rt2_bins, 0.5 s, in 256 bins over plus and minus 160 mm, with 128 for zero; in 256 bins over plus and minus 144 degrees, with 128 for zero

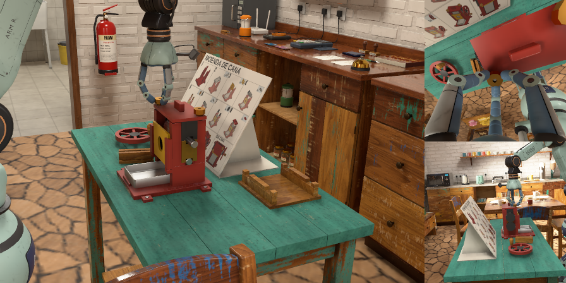R 404 203 212, 1 0 -100, -77 -64 -1, 23, tips 0 -19 146, 16 11 147, -17 11 147. Base. Camera 27 -997 540, 38 86 -34, 92 -40 2

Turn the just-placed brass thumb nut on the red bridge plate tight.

0 128 128 128 128 128 163 192 128 116 131 139 134 131 117 137 132 128 128 128
